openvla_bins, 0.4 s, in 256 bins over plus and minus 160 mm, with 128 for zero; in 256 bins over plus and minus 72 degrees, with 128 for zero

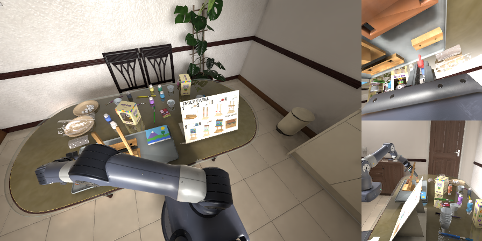R -557 200 699, -17 -3 98, -98 13 -17, 14. Base. Camera 769, 0 -63 -78

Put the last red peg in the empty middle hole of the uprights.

134 126 120 129 129 133 1 128 128 128
